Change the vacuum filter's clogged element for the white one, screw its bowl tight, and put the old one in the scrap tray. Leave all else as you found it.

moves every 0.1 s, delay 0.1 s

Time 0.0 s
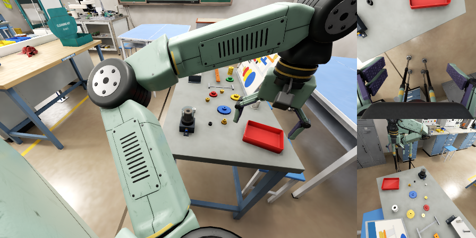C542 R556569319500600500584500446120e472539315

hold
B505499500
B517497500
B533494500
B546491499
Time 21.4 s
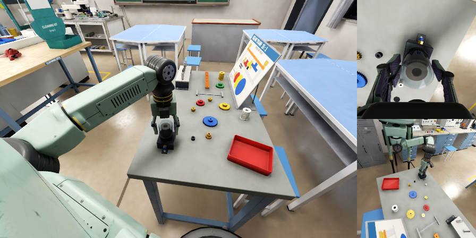C542 R487604349500600500400500497067e430559280

R500500500500557500500
R499500500500557501500e500502501
R500500500500558500500e500498499
R500500500500558500500
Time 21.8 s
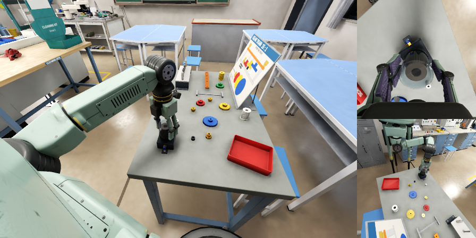C542 R487604349500600500429500571067e430560281

R500500500500558500500e500497499
R500500501500558500500e500499500
R500500500500557500500e500501501
R500500500500557500500e500499499
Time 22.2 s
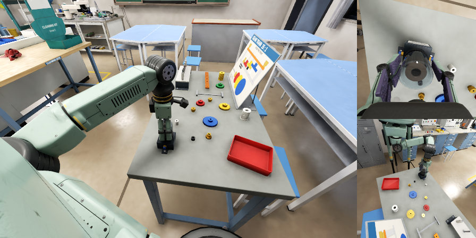C542 R487604349500600500504500600067e431559281

R500500500500558500500
R500500500500553500460e501495499
R500500500500537500460e501491497
R500499500500513500460
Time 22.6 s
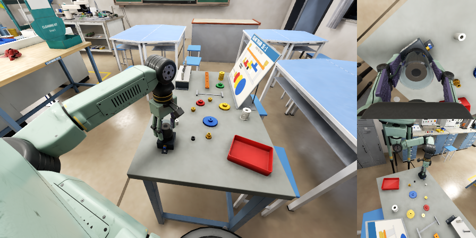C542 R487604349500600499573500568065e431559281

R501500500500482500460
R500500500500457500460
R500500500500444500490
R500500500500441500490
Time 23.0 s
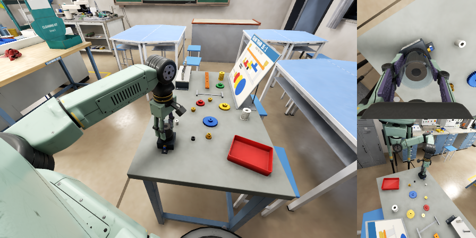C542 R487604349500600500547500588054e431555279

R500500500500441500490e502491496
R500500500500441500500e501494497
R500500500500441500500e499502500
R500500500500441500500e500498499
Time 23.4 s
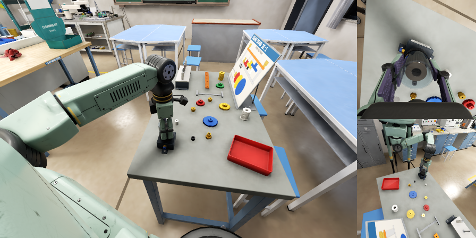C542 R487604349500600500466500594054e433550277

R500500501500440500500e500500500
R500500501500441500500e500498499
R500500501500442500500e499502500
R500500501500441500500e500501500
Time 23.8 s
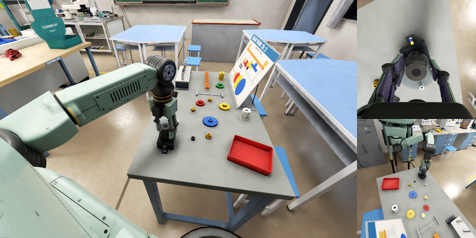C542 R487604349500600500407500538054e432550277

R500500501500440500500e499503501
R500500501501442500500e500500500
R500500501501442500500e501496499
R500499501500442500500e501499500
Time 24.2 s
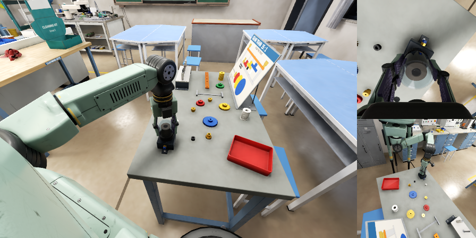C542 R487604349500600500410500456054e432550277

R500499501500441500500e501498500
R500499501500441500500e500502501
R499498501500441500500e500499500
R500498501500441500500e500502502
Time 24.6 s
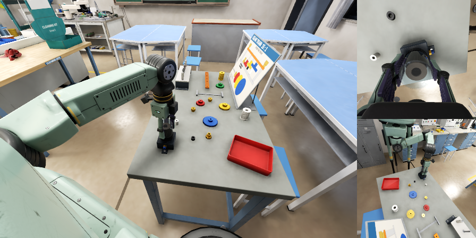C542 R487603349500600500472500404054e433549277

R500498501500441500500
R500499501500445500500e502493498
R499499500500465501500
hold
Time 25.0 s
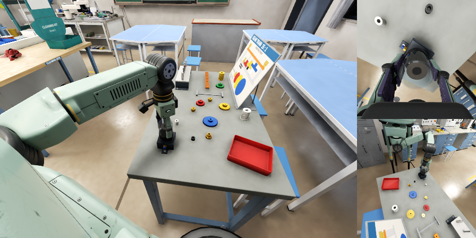C542 R487603349500600500549500413054e433547277

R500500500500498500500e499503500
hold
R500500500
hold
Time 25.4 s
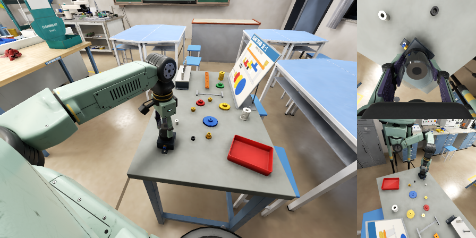C542 R487603349500600500553500415054e433548277

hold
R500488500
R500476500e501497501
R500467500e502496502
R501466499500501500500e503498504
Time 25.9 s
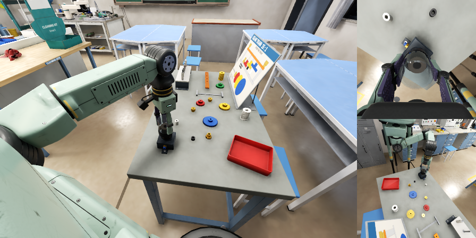C542 R487597349500600500553500415055e434547277

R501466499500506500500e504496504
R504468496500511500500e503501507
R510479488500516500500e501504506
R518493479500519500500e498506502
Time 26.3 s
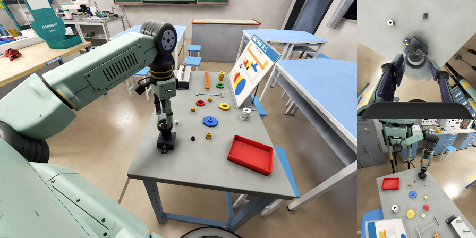C542 R488583348500600501544501410055e435546279

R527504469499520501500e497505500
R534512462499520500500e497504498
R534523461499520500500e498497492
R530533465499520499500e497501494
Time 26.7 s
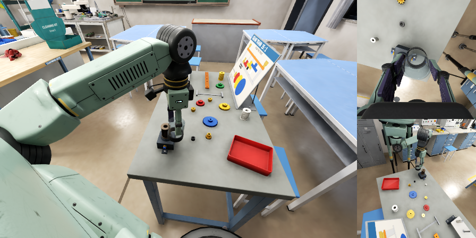C542 R498584337499600501520501402054e434548279

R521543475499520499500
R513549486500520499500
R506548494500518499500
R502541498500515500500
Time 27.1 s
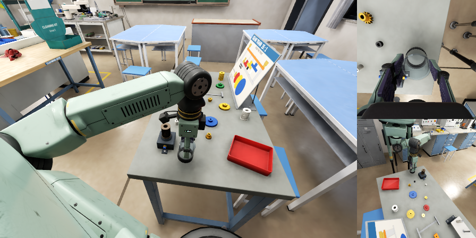C542 R508603326500600500488500401054e432552279

R500531500500509500500
R500522500500503500522
R500518499
hold
